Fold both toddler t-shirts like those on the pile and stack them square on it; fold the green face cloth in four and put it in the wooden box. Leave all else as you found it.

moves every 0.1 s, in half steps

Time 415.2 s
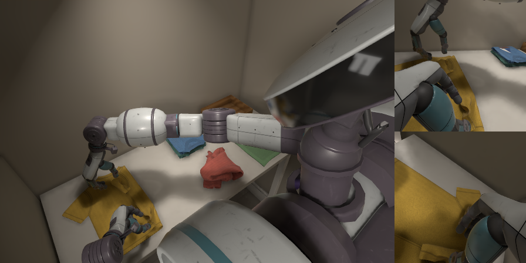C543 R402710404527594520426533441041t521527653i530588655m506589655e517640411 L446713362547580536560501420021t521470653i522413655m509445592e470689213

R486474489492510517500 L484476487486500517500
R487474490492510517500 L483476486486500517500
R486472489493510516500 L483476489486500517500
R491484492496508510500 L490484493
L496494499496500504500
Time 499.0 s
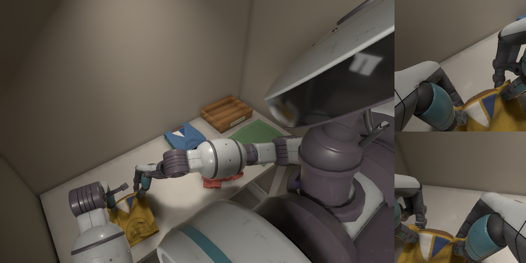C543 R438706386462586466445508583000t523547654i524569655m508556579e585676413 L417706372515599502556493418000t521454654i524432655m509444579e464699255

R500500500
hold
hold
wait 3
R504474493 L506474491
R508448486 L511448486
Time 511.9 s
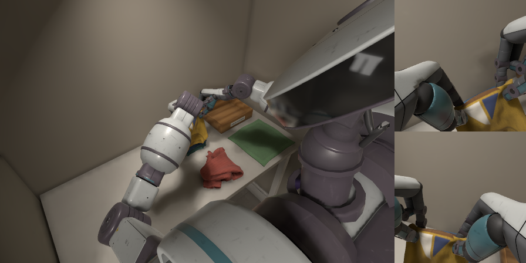C543 R498681478454586478440488579000t523547654i524569655m508556579e642653418 L479681463504598518561512421000t521454653i524431656m509444579e446667332

R476522530506502503500 L476522530504500504500
R478522528504502504500 L476524527504500504500
R479522524504500504500 L480522526506500503500
R482524524506500503500 L480524523506500503500
R483524523506500503500 L482526521506500503500e496500499
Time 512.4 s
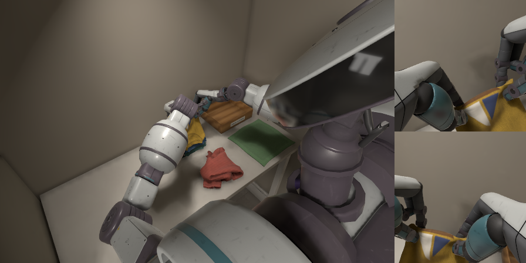C543 R493687485452586482441484579000t523547654i524569655m508556579e635657418 L473686470502598522560516422000t521454653i524431656m509444579e447667332

R482526521506500503500 L480526520506500503500e496498499
R483526523506500503500 L480526520506500503500
R482524521504502504500 L482524521506500503500
R483528520504502504500 L485526518504500504500
R490520513 L489518511
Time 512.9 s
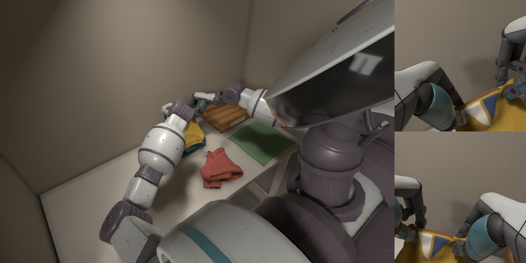C543 R488693490449585485442479578000t523547654i524569655m508556579e629661418 L469693475499597525560521423000t521454653i524431656m509444579e447667333

hold
hold
L501500499
hold
hold
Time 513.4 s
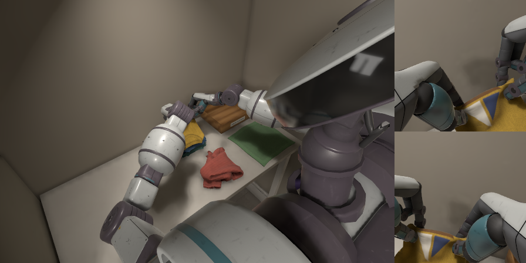C543 R488694491449585486442478578000t523547654i524569655m508556579e628661418 L468694476498597526560522423000t521454653i524431656m509444579e447667333

hold
R494510506 L494508506501500501500
R489518511503500500500 L489516511504500501500
R486524514504500501500 L486524514504500501500
R487522516504500504500 L487524516503500503500
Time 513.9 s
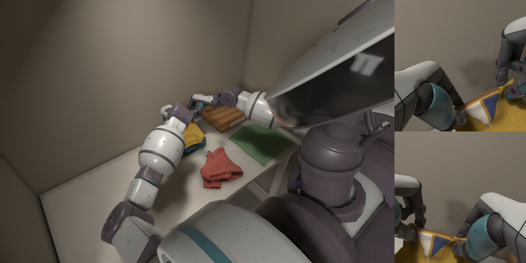C543 R486697493449585487442477578000t523547654i524569655m508556579e626663418 L466697478498596528559523423000t521454653i524431656m509444579e448668332

R489520514504500504500 L489522514503500503500
R490522513 L490522513503500503500
R490524513504500501500 L490524510504500501500
R490524513 L490524510506500503500
R490526510503500503500 L490528510e501502499
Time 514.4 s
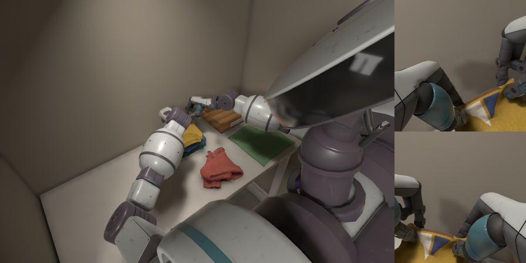C543 R483703496447584489442474577000t523547654i524569655m508556579e622665417 L464703481496595530559527424000t521454653i524431656m509444579e449669333

R492526509 L492526509
R493530507501500501500 L492526509501500501500
R494526509 L494526506501498501500
R497518506501500501500 L497518503
L497508500501500501500
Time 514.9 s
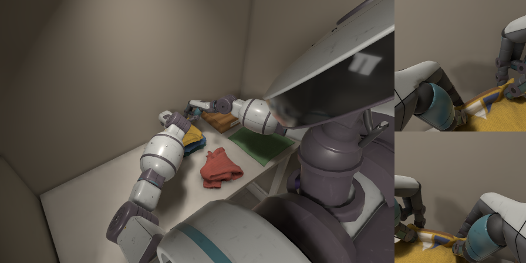C543 R481709498446583490442472577000t523547653i524569655m508556579e619667417 L462709483494595531559528425000t521454653i524431656m509444579e451669333

L499500499
hold
hold
hold
R504500496499500499500 L504502496499500499500
R507500490496500496500 L507502493496500496500
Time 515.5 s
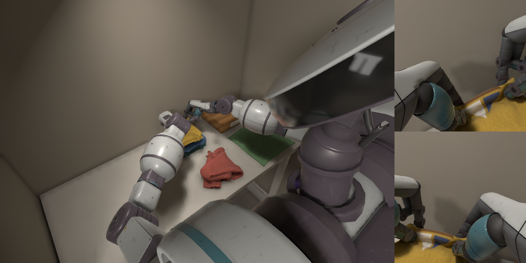C543 R481709498446583490442472577000t523547653i524569655m508556579e619667417 L462709483494595531559528424000t521454653i524431656m509444579e451670333

R511500489494500494500 L510500490494500494500
R510500490496498496500 L510498490493500496500
R510500490494498497500 L511500489494500497500
R510502490493500496500 L510502490494500497500
R511500489493500496500 L510502490494500494500
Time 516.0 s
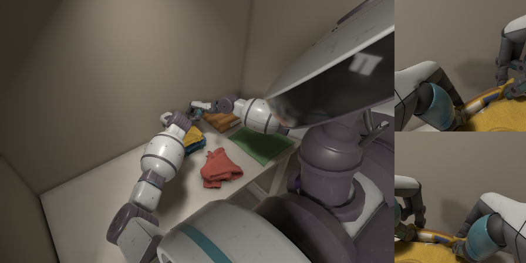C543 R484709495449585485441478578000t523547654i524569655m508556579e621666417 L465709480498596527560523423000t521454653i524431656m509444579e451670333

R511500489494500494500 L510500490494500494500
R510500490496500496500 L511500489493500496500
R507500490496500496500 L511502489494500497500
R506500494
L501500496499500499500
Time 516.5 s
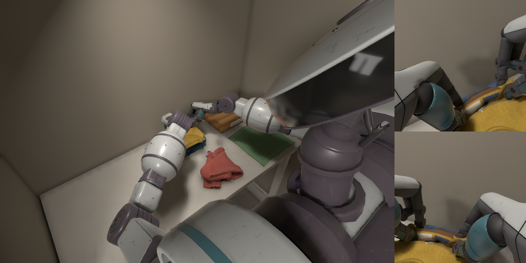C543 R486709493452586482440483579000t523547654i524569655m508556579e623665417 L467709477501597522561517422000t521454653i524431656m509444579e451670332

hold
R500500500
hold
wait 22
R497502503497500500500 L496504504499500499500
R493506507496500499500 L494506509e497490508
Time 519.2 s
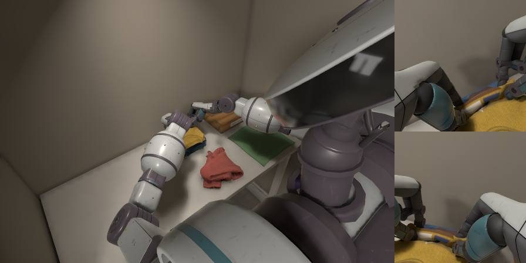C543 R486710493452586481440484579000t523547654i525569655m508556579e623665417 L467709477501598522561517422000t521454653i524431656m509444579e451670333

R490508510497500497500 L492508511497500497500
R490508510497500497500 L490508510496500499500
R492510509497500497500 L492508509497500497500
R493508510497500497500 L492508509497500497500
R493508510 L493508510497500497500
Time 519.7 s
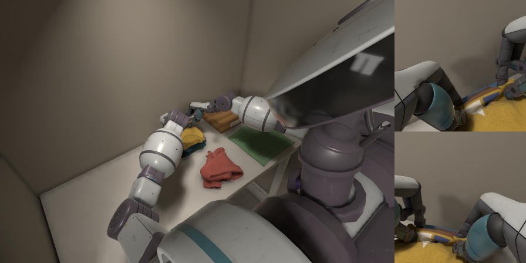C543 R484712495454586479440487579000t523547654i525569655m508556579e619665419 L465711480504598519561513422000t521454653i524431656m509444579e451668335

R494508509497500497500 L493508510
R494506506 L496506507499500499500
L497504503
R499502501
hold
hold
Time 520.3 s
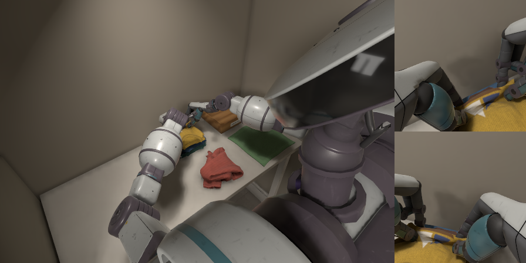C543 R483712496455586478440489579000t523547654i525569655m508556579e616664419 L464712481505598518561512422000t521454653i524431656m509444579e452667337

hold
R499502504t501521492i504479492m500500501 L497504503t503479492i504522491m500501502
Rt500508496i501493496m500499506 Lt501492496i501508496m500501506
R497502503t499495499i499505499m500499512 L496504504t500504499i499495499m500503510
R497502503t498492500i497508500 Lt500507500i499491500m500501510
Rt498491500i498508500m500500507 Lt501508501i499491500m500502506
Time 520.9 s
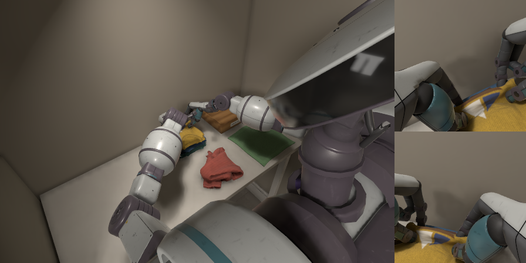C543 R483712496455586478440489579002t522542653i524575655m508554590e616665420 L464712481505598518561512422002t521458653i524425655m509446590e452667337

Rt498492500i498506500 L499504501i499492500m500500503
R499502501i500502500m500500502 Lt501506501i500498500m500499502
Rt498495501i500500501 Lt500505501m500499502
Rt499502500i500498499 Lt500505501i500502500
Rt500508499i501493498m500500497 Lt500499500i500502499
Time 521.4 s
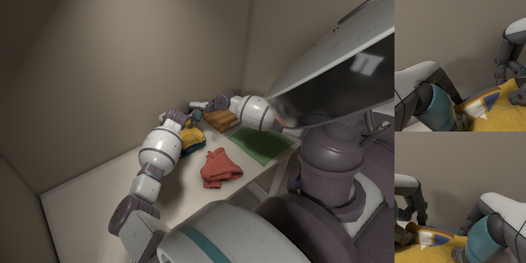C543 R483712497455586478440489579006t522539653i524577654m509554593e616664420 L464712482505598518561512422006t522461653i524422655m509446593e452666337

R500496500t501513497i502489496m500499496 L500500500t500494499i500505499m500500497
R500486500 L500488500m500501496
R500474500t500507498i500495499m500500496 L500476500t500495499
R500468500t500504499i500498500m500500496 L500470500m500500496
R501468499t500503499i500499500m500500496 L500468497t500499500m500500496
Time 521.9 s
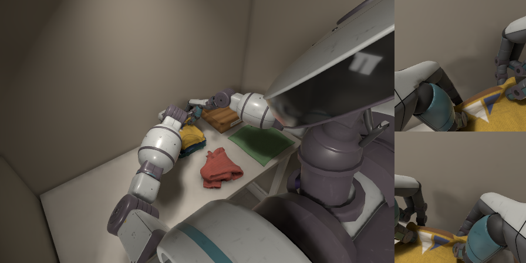C543 R483708497455586478440489579000t522546652i524571653m509554587e617663420 L464708482505598518561512422000t522455652i524426654m509447588e451666337

R501468496t500501500i500500501m500500496 L503466497t500501500i500499500
R503468497t500500501i500501501m500500496 L503466497m500499498
R503466497t500499501i500501501m500501497 L501466496t500501501m500499501e486488503
R506466494m500501500 L497466489i500499501m500499502
R508464489m500500502 L493464479t500501501i500499501m500500503
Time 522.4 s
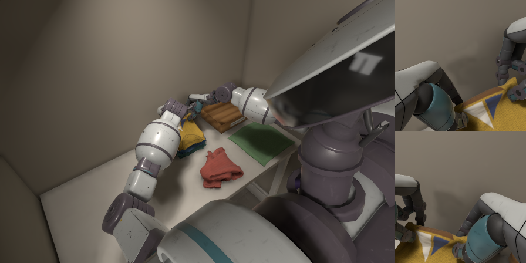C543 R484700496455586478440489579000t522544653i524574654m509555582e619661422 L464699480504598518561512422001t521457653i524425654m509446586e448664337

R515462482m500500504 L487464465m500500503
R523462480i500501500m500500505e537480503 L481462453t500499500i500501500m500500503
R527460476t500499500m500500504 L477462444
R528460472m500500504 L474462435m500500502
R524464473 L476466442t500504500i500499500m500500503
